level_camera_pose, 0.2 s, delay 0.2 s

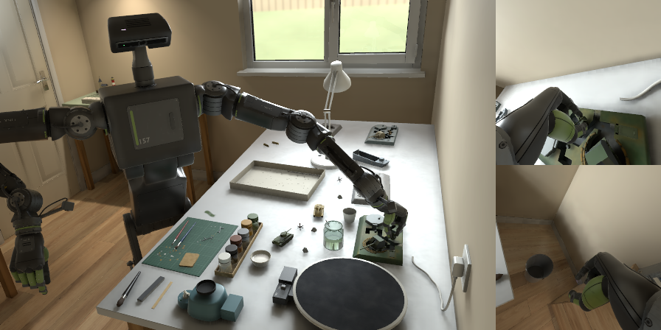R -569 665 811, 0 100 1, 27 1 -96, 12, tips 15 28 124, 15 66 125, 7 43 74, -10 40 66, -22 39 59. L 425 776 1106, 0 100 1, -95 0 -32, 5, tips 16 -32 124, 16 -60 126, 7 -45 63, -10 -42 57, -22 -42 51. Base. Camera 1567, -3 41 91, 100 7 0
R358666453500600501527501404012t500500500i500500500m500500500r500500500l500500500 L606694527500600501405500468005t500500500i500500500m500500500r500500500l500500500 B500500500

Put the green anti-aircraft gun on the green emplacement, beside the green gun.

L606694527500600501405500468000t501491498i501508498r500500501l501501501
